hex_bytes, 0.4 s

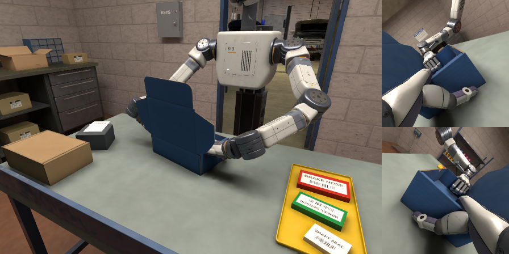R -99 445 801, 23 95 -19, 79 -30 -54, 1, tips 86 17 102, 20 32 99, 6 34 96, -9 32 92, -22 41 97. L 51 440 687, -29 92 25, 67 38 -63, 5, tips 83 -16 105, 19 -35 107, 6 -37 105, -9 -36 102, -20 -38 97. Base. Camera 450, 0 40 92, 100 1 0

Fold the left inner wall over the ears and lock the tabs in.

80082578D800800800FEE80C8047F88008008008008008008008008008008008007FC807823800800800FFF800800800800800800800800800800800800800800800800800800
